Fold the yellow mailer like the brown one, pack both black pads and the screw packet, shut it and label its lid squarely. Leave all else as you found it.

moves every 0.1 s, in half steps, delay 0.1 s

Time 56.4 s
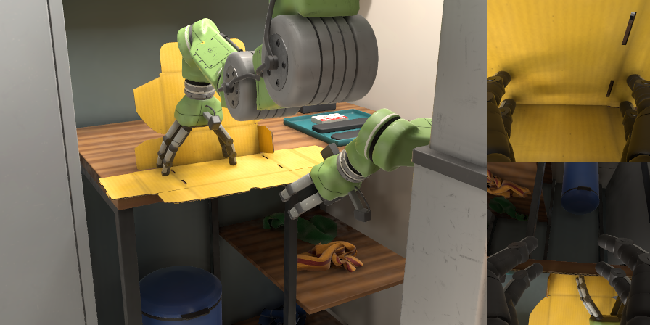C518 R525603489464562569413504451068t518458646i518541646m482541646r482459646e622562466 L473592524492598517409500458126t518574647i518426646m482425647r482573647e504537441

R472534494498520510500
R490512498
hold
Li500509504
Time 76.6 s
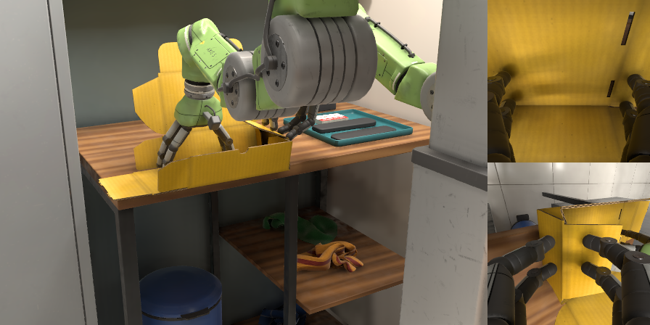C518 R516577529447583482428444459032t518477647i518525646m482523647r482477646e589550480 L473592524492598518409500458126t519575647i518426646m482425647r482573647e504537441

R501506499 Li500505503
Ri500497501
L501510496
Ri500496501 L501488496500500500500i500505502
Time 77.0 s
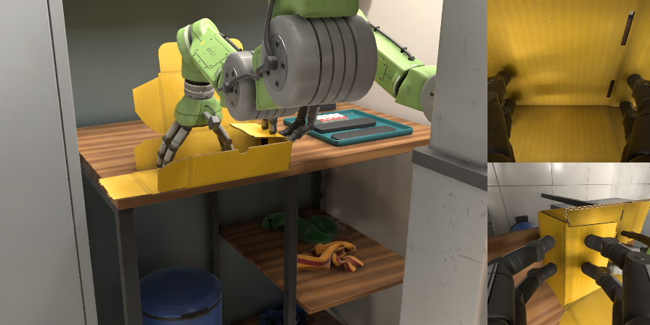C518 R516577529446582481428444459032t518477647i518525647m482523647r482477646e589550480 L473592524492598518409500458126t518574647i518426647m482425647r482573647e504537441

Ri500496500 L499458496500498500500i500505501
L492430494509504497500t500499500i500501500
L487420487517512495500t500502499i500496498
Ri500495499e500500497 L479426479527522490500e496508465
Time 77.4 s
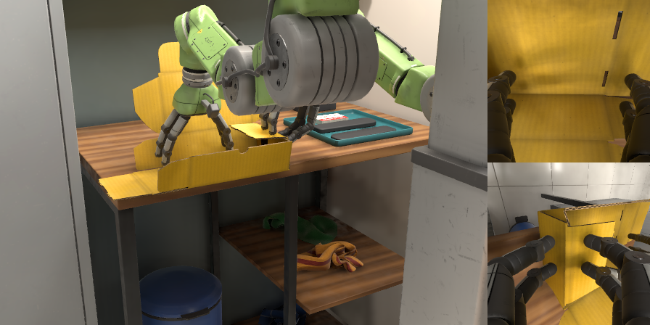C518 R516577529446582481428444459032t518477647i518525647m482523647r482477646e589550480 L472581524494597522408503460125t519572647i518430649m482425647r482573647e504533439

L472438474535530488500
Ri500495499 L471446473541534488500i500498499
Ri500495499 L471448473541532491500
Ri500495499 L465462470538534490500
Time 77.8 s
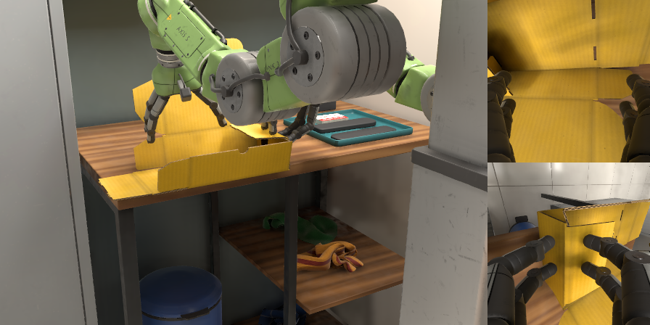C518 R516577529446582481428444459031t518477647i518524647m482523647r482477646e589550480 L467567519510588547403519485126t519574647i518426647m482425647r482573647e503536429

L456478467535536490500
Ri500494500 L442508461530542490500
L431532455526546489500
Ri500494499 L438538460521548493500
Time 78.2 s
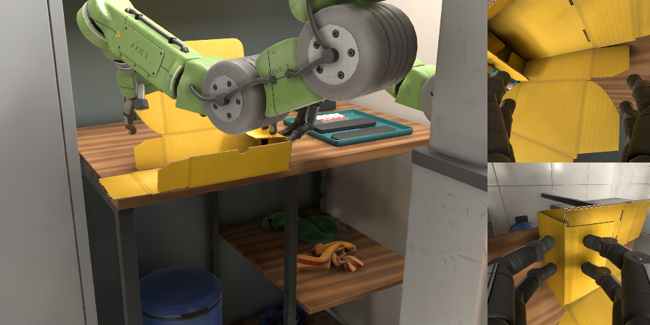C518 R516577529446582481428444459031t518477647i518524647m482523647r482477646e589550480 L456565512533573560406527519126t519574647i518426647m482425647r482573647e494537430

L455532466521546499500
Ri500494499 L478524471523546506500
Ri500494499 L495518477524546510500
L502516479527546510500
